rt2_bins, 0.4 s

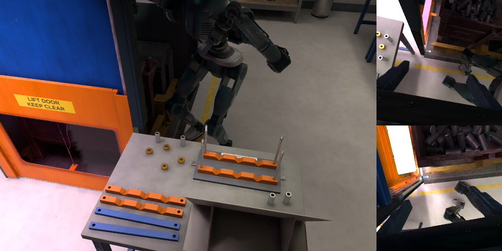R 405 -228 1086, 7 -11 -99, -82 -57 0, 110. L 330 214 1087, 23 -47 -85, -90 -44 0, 110. Base. Camera 1314 964 1725, -56 -49 -67, -65 76 -1

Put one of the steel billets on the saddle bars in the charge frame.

0 128 128 128 128 128 128 0 128 128 128 128 128 128 0 147 95 95
